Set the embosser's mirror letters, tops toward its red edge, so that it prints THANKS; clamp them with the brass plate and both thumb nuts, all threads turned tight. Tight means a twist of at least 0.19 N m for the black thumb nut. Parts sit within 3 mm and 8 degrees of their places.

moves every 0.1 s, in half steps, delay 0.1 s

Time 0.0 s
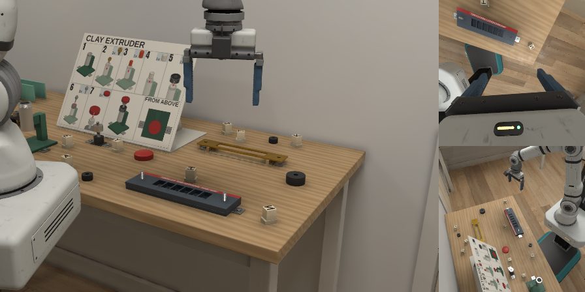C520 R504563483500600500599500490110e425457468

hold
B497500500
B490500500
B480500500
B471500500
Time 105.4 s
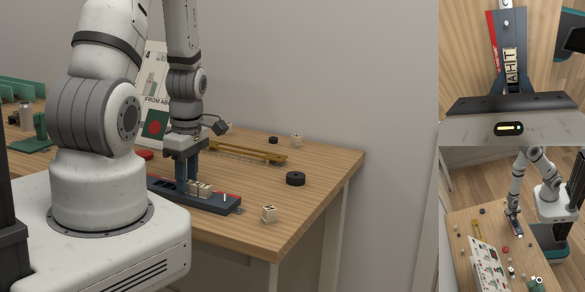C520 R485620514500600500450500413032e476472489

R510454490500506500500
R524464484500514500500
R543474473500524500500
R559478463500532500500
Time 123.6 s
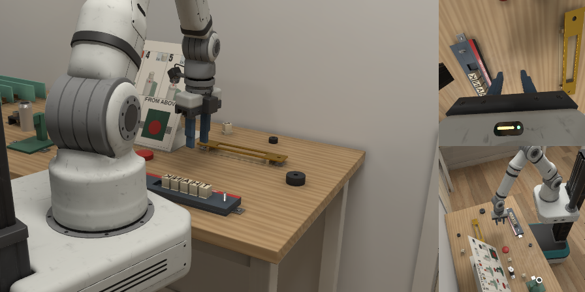C520 R491606547496600503564500576038e475474492

R550500619503518503500
R544500622506518502500
R539500623506518502500
R534500625506518502500
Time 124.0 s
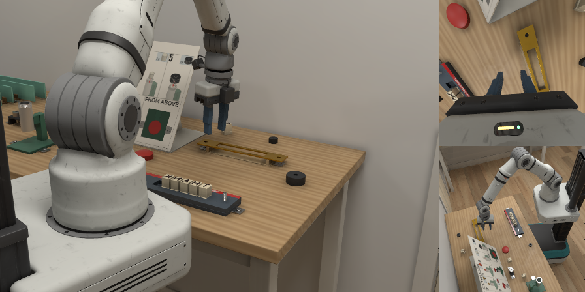C520 R500606568495600504572501569038e481485503

R530500626503518503500
R526500628504518501500
R520504626504518501500
R515510619506518502500
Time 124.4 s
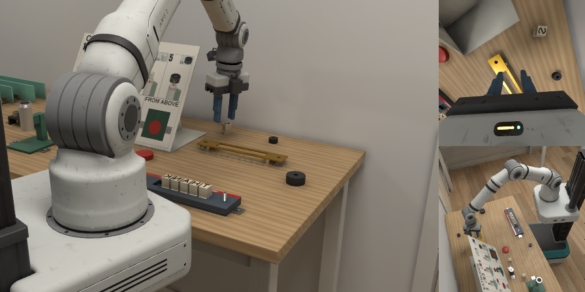C520 R506606593493599507580501559038e484501516

R511522603506516502500
R506534583504514501500
R504538558504510501500
R501534537
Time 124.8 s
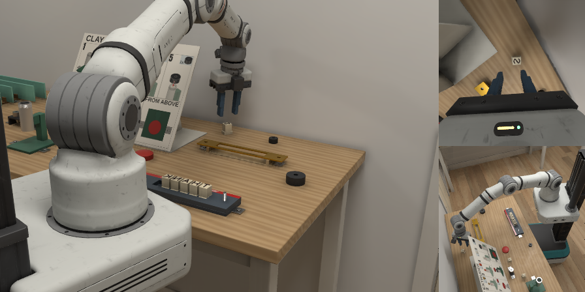C520 R509609617493599511587501549038e485524526

R500520518503502500500
R499508507
hold
hold
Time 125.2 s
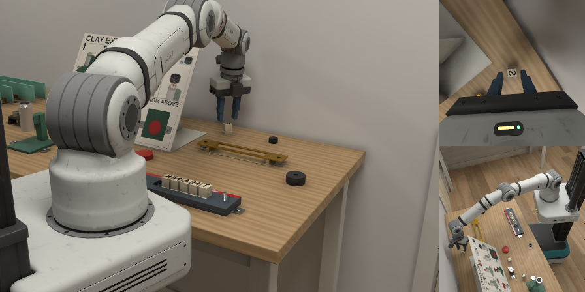C520 R509614623493599512589500546038e486534529

hold
hold
R500510500
R500522500500498500500
R500530500
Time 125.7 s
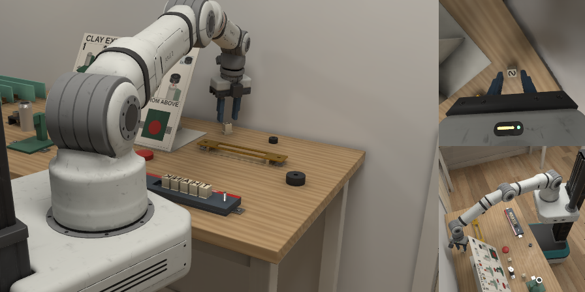C520 R509615623493599513589500546038e486534529

R500528500500498500492
R500520500
R500514500
hold
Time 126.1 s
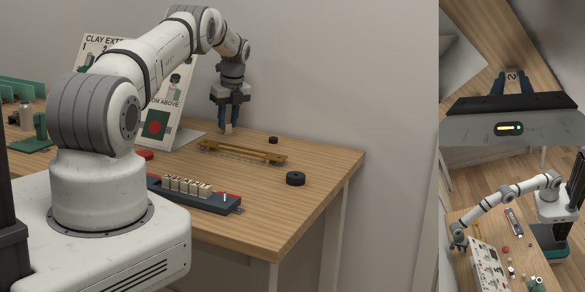C520 R509620623493599512588500548030e486537530

hold
hold
R500498500500500500470
hold
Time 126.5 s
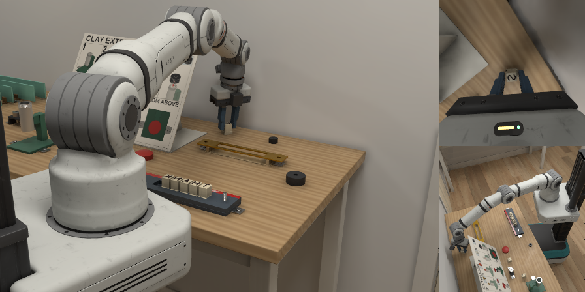C520 R509621623493599512588500548030e486538530

hold
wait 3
R498478499
R501458496500502500500
R504440483501514498500
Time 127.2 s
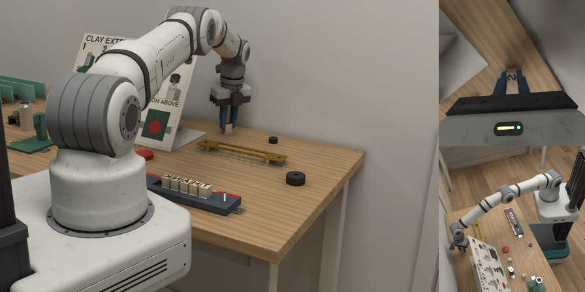C520 R509621623493599512588500548021e486537530

R505442463500530500500
R507434435500552500500
R510434410500570500500
R506446386500578500500
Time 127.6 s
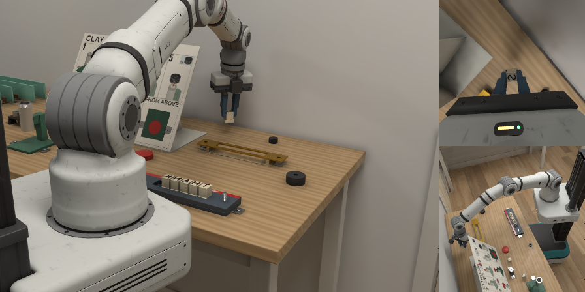C520 R510609616496599514596500530021e485519525

R502466369499580502500
R493486364497580500500
R484496365497582500500
R472500371497582500500
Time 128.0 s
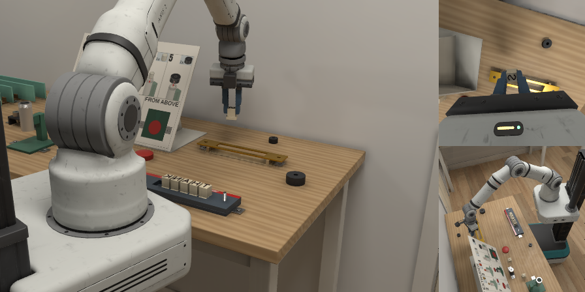C520 R511601592503599515597500475021e483493510

R467500374499580502500
R457500379499580502500
R448502381499580502500
R438502386497582500500
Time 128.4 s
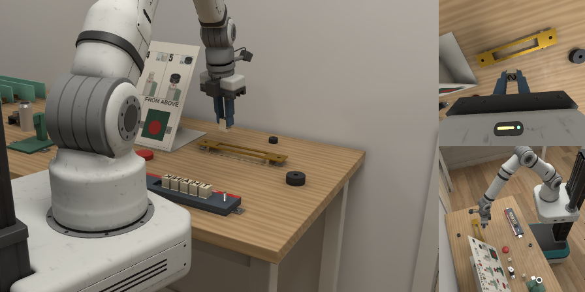C520 R506601566510599511569501427021e478478497

R430500390497582500500
R419500394499582502500
R412502399499580502500
R409506406499580502500
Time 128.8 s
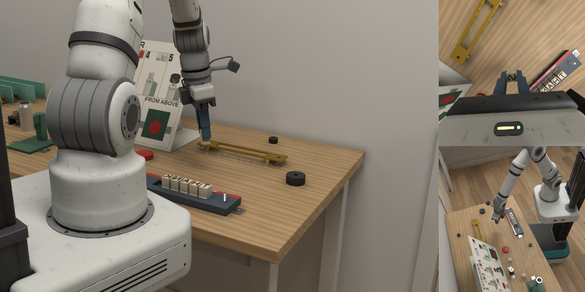C520 R495601547514599504526501403021e470470487

R410512418499580502500
R421522435500570500500
R439530452499556502500
R459536471499536502500
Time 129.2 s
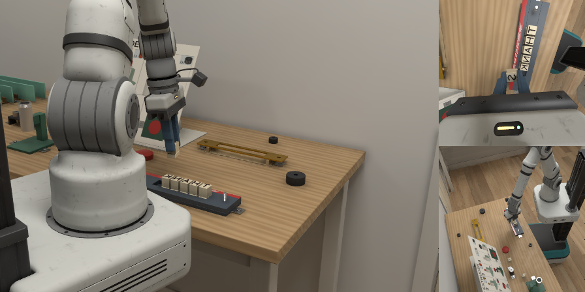C520 R475603527514599497467501406021e462466481

R476540485499520502500
R488542493500508500500
R497540497
R500532500
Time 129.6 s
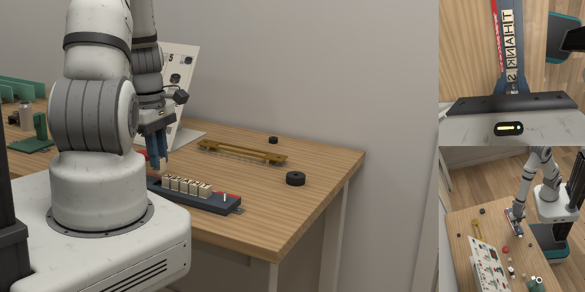C520 R470611522512599494451500413021e460469487

R499522502
R499510502500500500500
hold
hold
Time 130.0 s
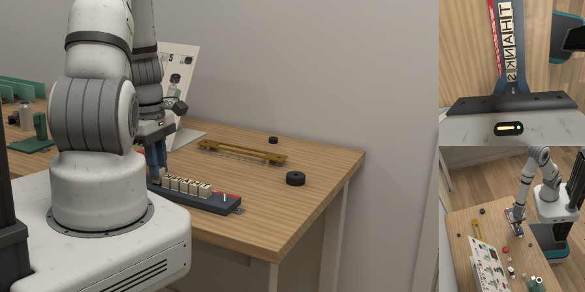C520 R469616522512599494450501413021e460472492

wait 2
R500502500
R501504498
R503506500
R500508500
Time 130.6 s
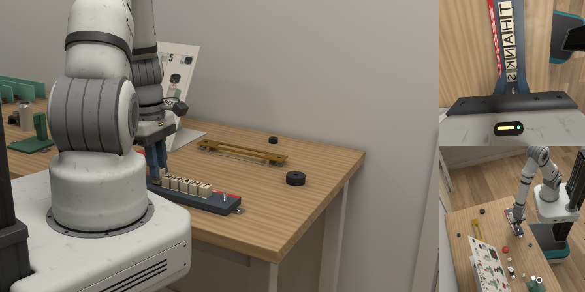C520 R470617523512599494450501413021e460472492

R500512500
R500512500
R500512500
R500508500
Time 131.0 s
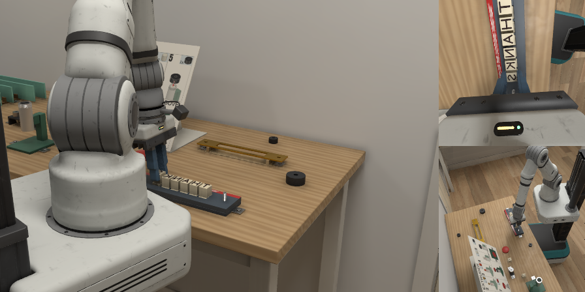C520 R470618523512599494450501413021e460474494

hold
R500502500
hold
hold
R500500500
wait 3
R500500500500500500511
hold
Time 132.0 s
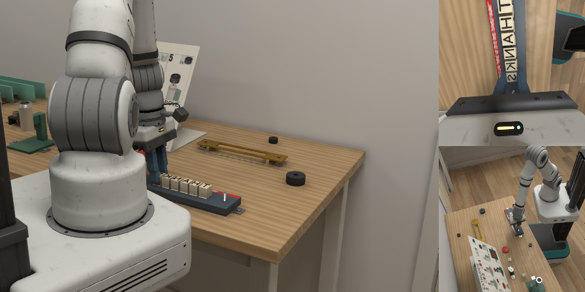C520 R470620523512599494450501413021e460474495

hold
hold
R500492500
R500472500
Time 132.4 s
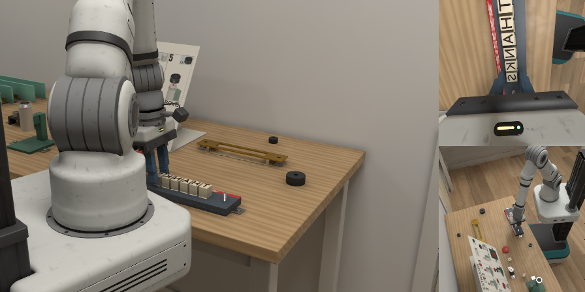C520 R470620523512599494450501413032e460474495

R503456503500492500528
R511454509500476500500
R522462523500450503500
R535470539500422503500
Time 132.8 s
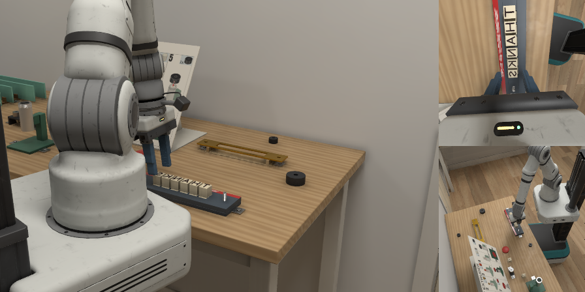C520 R470614523512599494454501411045e460470489

R544478550501402506500
R551484561501396506500
R557492566499396504500
R560496568499398502500
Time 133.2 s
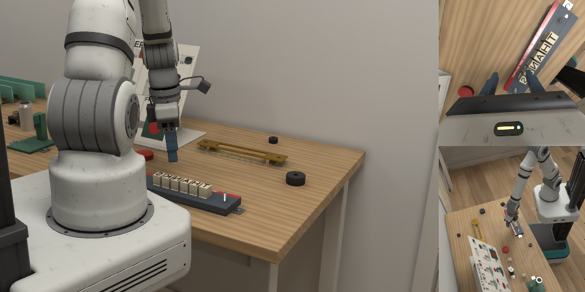C520 R478608533510599502515500401060e465469486

R559500567497398503500
R559500567497398503500
R562500567497396503500
R563500568496392502500
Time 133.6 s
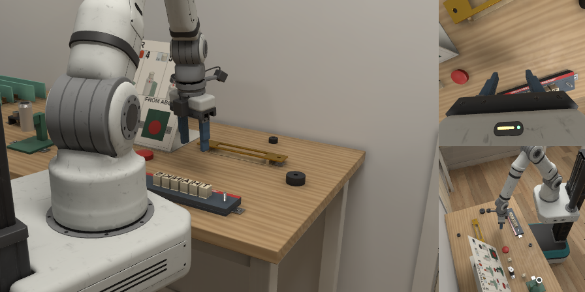C520 R490607546505600506575500434060e472473491

R565498569496390502500
R565500572496388499500
R566500570496388499500
R563510565497388497500
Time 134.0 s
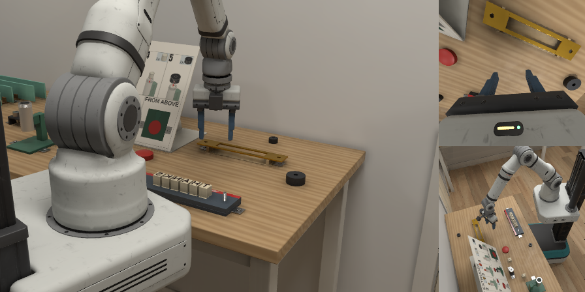C520 R503607561499600504600501504060e480481499

R558524561497390497500
R549536551497404497500
R539542540498420496500
R525538526500446497500
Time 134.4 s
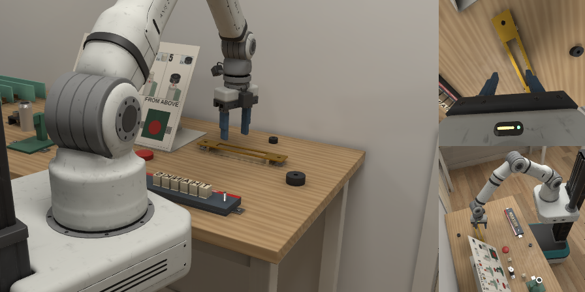C520 R514611573499600501571501570060e487492508

R514530514501468498500
R506516508501486498500
hold
hold
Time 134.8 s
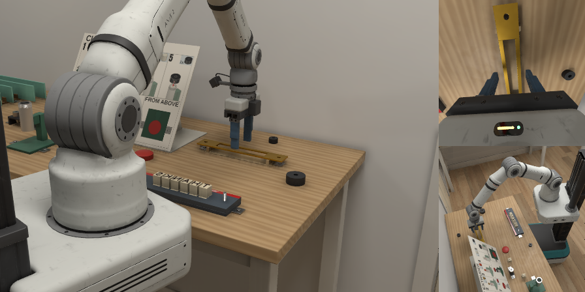C520 R518618577500600500550500587060e489499512

hold
hold
R500506500
R500514500
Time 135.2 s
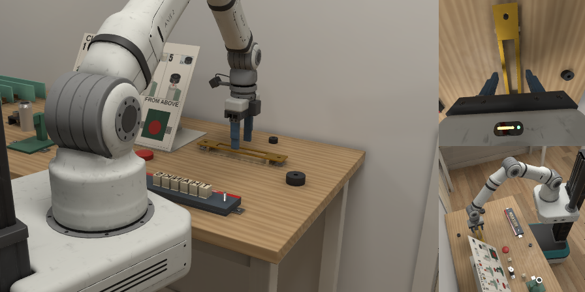C520 R518617577500600501550499587060e489499512

R500518500
R500516500500500500491
R498512499
R498508499
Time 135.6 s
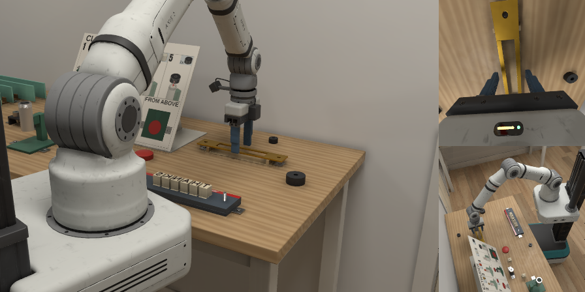C520 R518620577500600500550500587058e490501513

R500504500
hold
R500500500500500500460
R500498500500500500460
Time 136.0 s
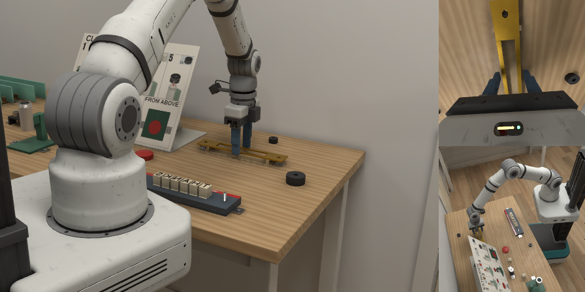C520 R518622577500600500550500587046e490501513

R500498500500500500460
R500498500500500500490
R500498500500500500490
R500498500500500500490
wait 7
R500496497
hold
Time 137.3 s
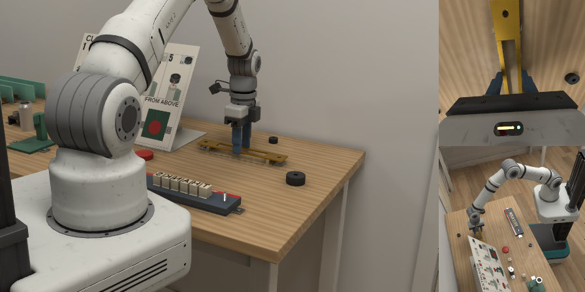C520 R518622577500600500550500587041e490501513

hold
hold
R500478500
R498456499
R493442489
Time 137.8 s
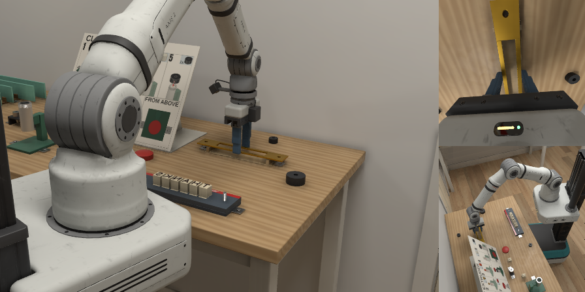C520 R518621577500600500550500587041e490501513

R485446474
R473454457
R463462441
R453474422
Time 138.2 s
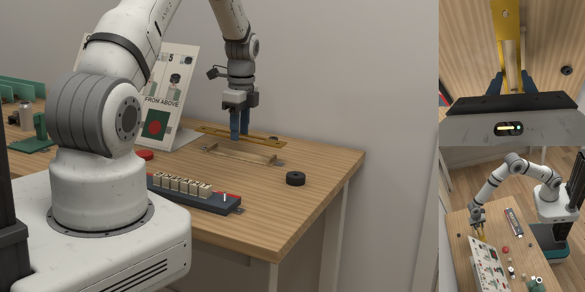C520 R515610573500600501550499587041e487492507

R447484410
R444492404
R444496404
R444498404
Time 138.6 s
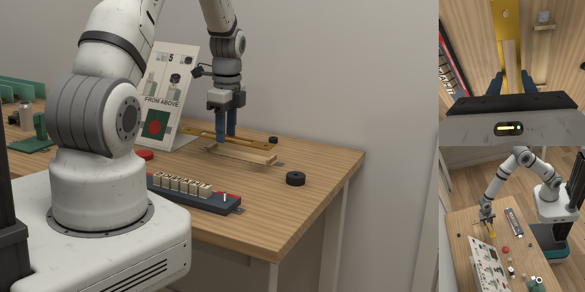C520 R506607556500600501550499587041e481480497

R443498403
R441498405
R443500406
R446502411
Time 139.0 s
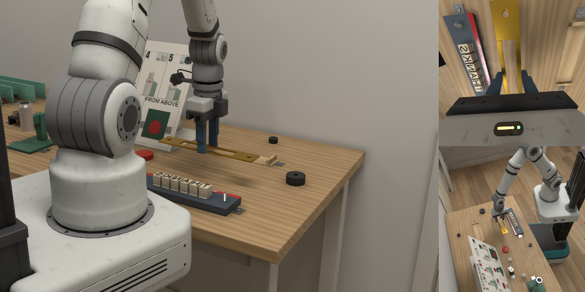C520 R495607536500600501550499587041e476471487

R451506418
R460514433
R471524450
R481526469
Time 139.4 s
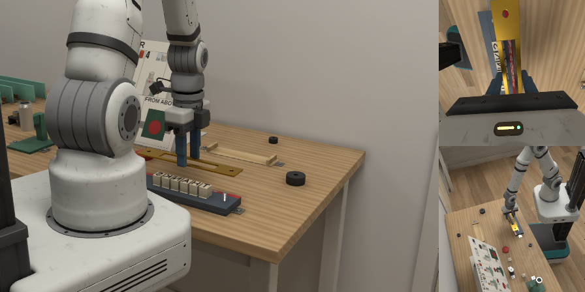C520 R485609520500600501550499587041e472467481

R490522481
R496516492
R500512497
hold
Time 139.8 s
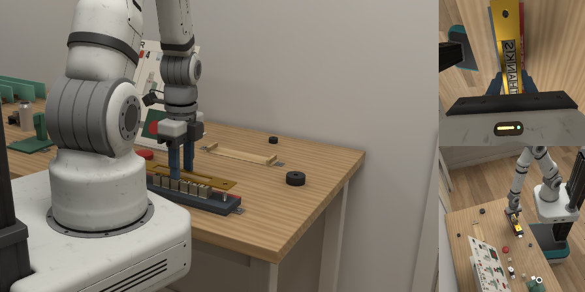C520 R483613515500600500550500587041e472468483

hold
hold
hold
hold
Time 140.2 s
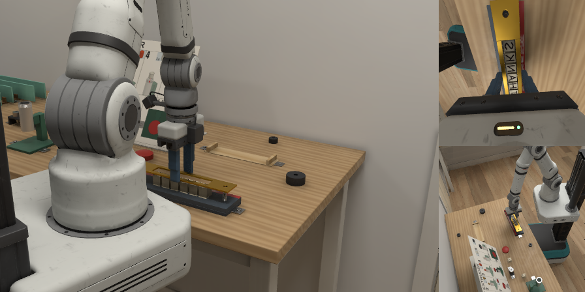C520 R483614515500600500550500587041e472469484

hold
R500500500
R500502500
R497506500499500502500
R498508499
R500510500
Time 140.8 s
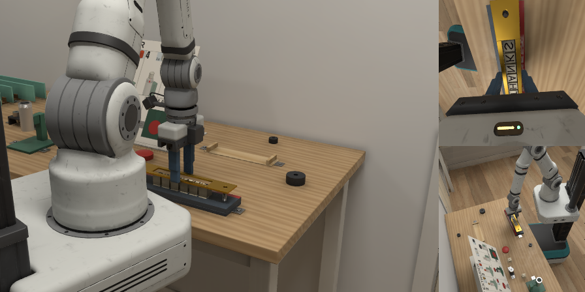C520 R483615515500600500550500587041e472469485

R500510500
R500512500
R500512500
R500510500
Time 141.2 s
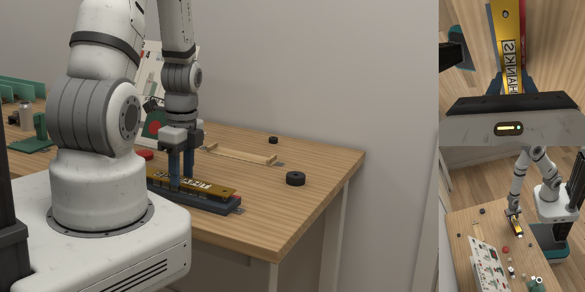C520 R483617515499600500550501587041e473471487

R500510500
R500510500
R500510500
R500510500
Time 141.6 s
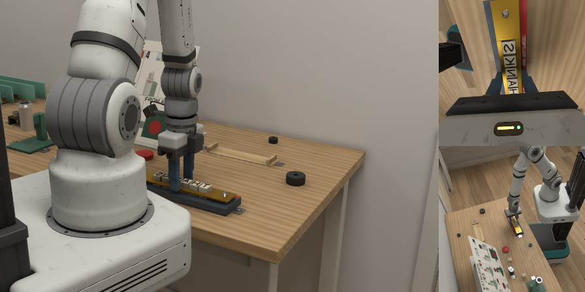C520 R483620515499600500550501587041e474473490

hold
hold
hold
hold
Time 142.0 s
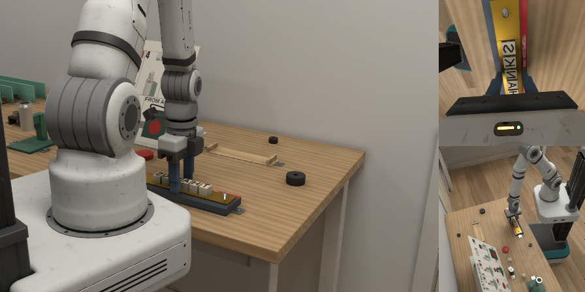C520 R483621515500600500550500587041e475474491

R500500500500500500511
hold
hold
hold
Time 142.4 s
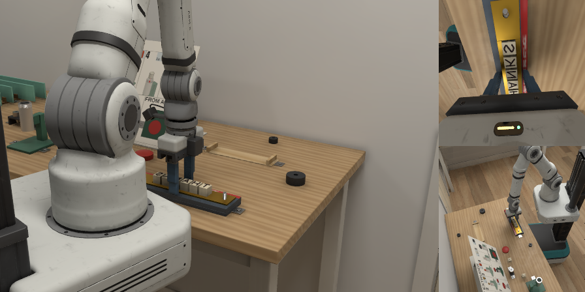C520 R482621515500600500550500587048e475473491

R500494500
R500468500
R497446500500496500490
R483444504500482500500
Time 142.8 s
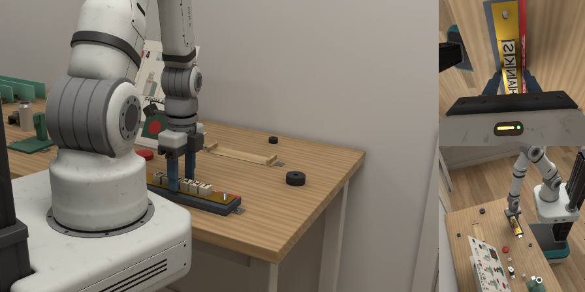C520 R483618516500600500550500587052e474472489

R466460513500462500500
R440472526500436500500
R418478533500418500500
R394484540500408500500
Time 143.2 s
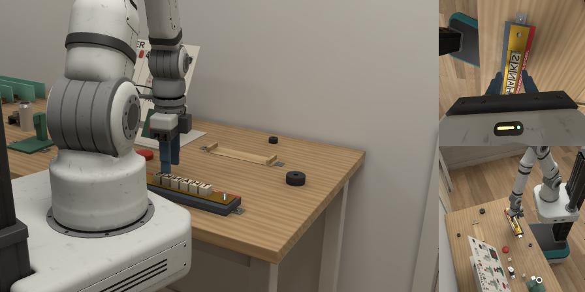C520 R474610519500600500520500598042e467467482

R381492547500406500500
R373498550500404500500
R373502550500404503500
R378516547500404503500
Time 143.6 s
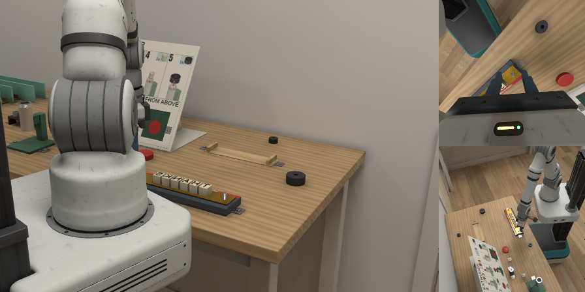C520 R450608527501600500456501590042e454467484

R391532544500408503500
R411544535500422503500
R434546526500438503500
R459540515502460501500
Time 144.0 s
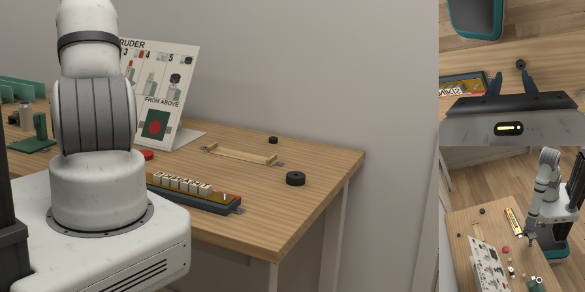C520 R429614535500600500413500550042e442473491

R477528509502478501500
R492514504
R499506502
R500500500500500500500
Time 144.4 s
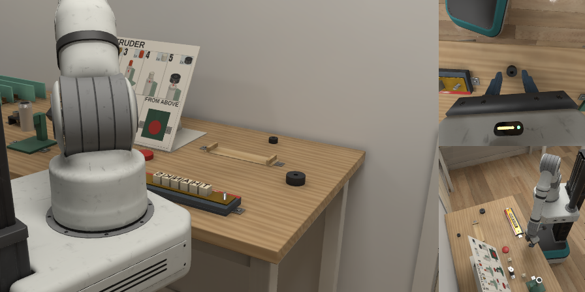C520 R425619536500600500407500537042e437477496

R500500500
hold
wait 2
R500500500
R500510500
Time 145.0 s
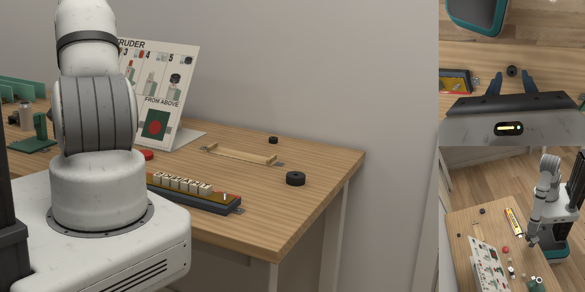C520 R425619536500600500407500537042e437478497

R500520500
R500526500
R500524500500500500491
R500516500
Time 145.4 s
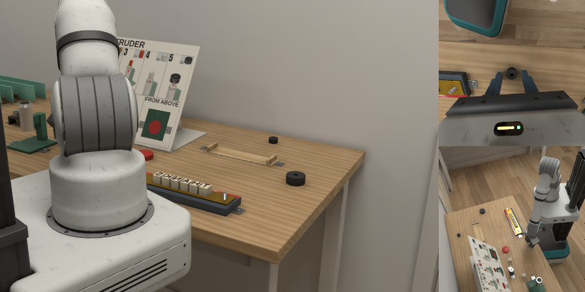C520 R425623536500600500407500537042e437480499

R500510500
hold
R500502500
hold
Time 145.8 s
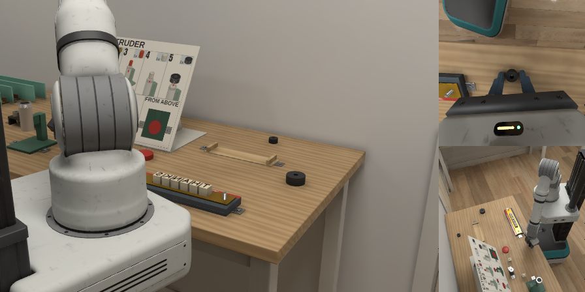C520 R425625536500600500407500537033e436481501

R500500500500500500467
hold
hold
hold
hold
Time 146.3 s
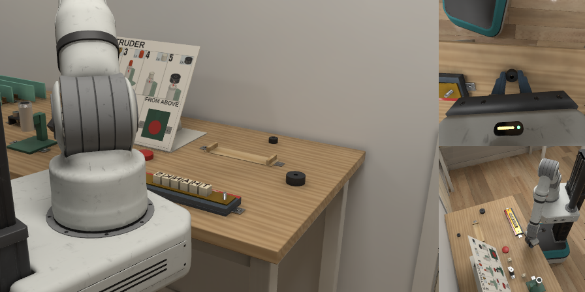C520 R425625536500600500407500537025e436482501

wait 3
R500478500
R503456500
R517440496500498500500
R535440490500496500500
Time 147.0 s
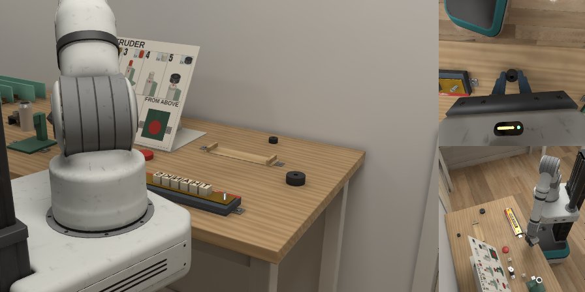C520 R426620536500600500407500537024e437479498

R562446484500492500500
R585456479500488500500
R604476475500488500500
R608494473498488499500
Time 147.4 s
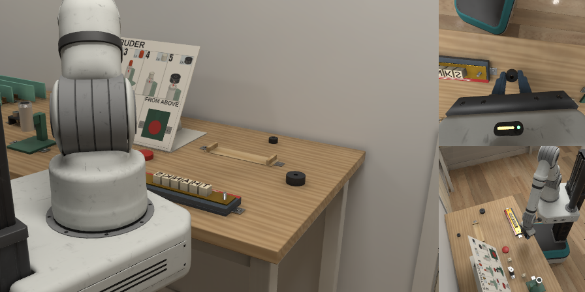C520 R439610533499600501405499531024e445471489

R596508475498490499500
R573516480498492499500
R546520489501494498500
R526520493
